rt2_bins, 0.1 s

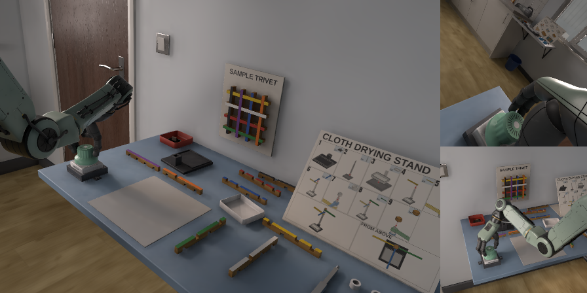R 525 274 887, 0 0 -100, -36 93 0, 58, tips 20 17 148, 31 95 150, 9 95 150, -13 49 79. Base. Camera -64 -728 1421, 74 54 -40, 62 -78 9

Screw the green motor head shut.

0 128 128 128 128 128 149 147 128 129 128 128 127 128 128 127 128 128 128 128 128 128 128
